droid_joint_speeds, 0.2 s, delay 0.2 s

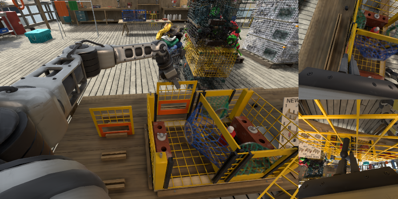R joints 104 109 -99 117 -55 68 107, 337 -362 1077, 37 62 -69, -92 33 -19, 11. L joints 87 49 -90 64 -74 61 -34, 617 300 1008, 36 -36 -86, -71 -70 0, 5. Torso joints 464. Base. Head 40 38. Camera 106 55 1349, 60 51 -62, 64 -77 0

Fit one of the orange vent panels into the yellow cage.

[0.00, 0.00, 0.00, 0.00, 0.00, 0.00, 0.00, 1.00, -0.17, -0.04, 0.00, -0.08, 0.01, -0.15, -0.10, 1.00, 0.000, 0.000, 0.000, 0.00, 0.00, 0.00]
